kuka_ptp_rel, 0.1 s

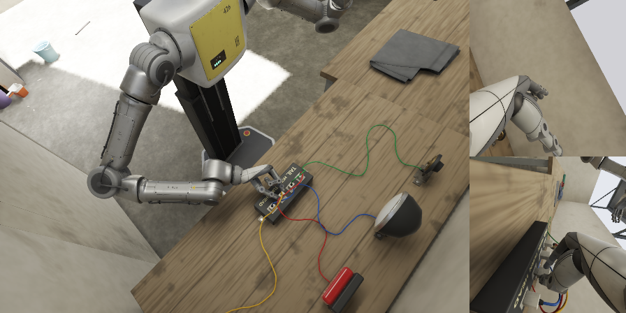R joints -2 62 -23 120 -129 15 114, 514 -250 923, 87 -6 -48, 12 99 8, 6, tips 16 33 134, 17 62 135, 7 49 67, -11 47 60. L joints 26 41 18 135 -140 66 -60, 578 233 1347, 63 -76 16, -78 -62 12, 104, tips 9 10 133, 25 -112 135, 6 -113 135, -11 -113 131. Torso joints 785. Camera 697 -497 1728, -43 29 -86, 77 62 -17

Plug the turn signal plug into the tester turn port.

R: PTP_REL {A1 0.20, A2 -0.04, A3 -0.15, A4 -0.18, A5 0.08, A6 -0.03, A7 -0.07}
R: GRIP(0.0)
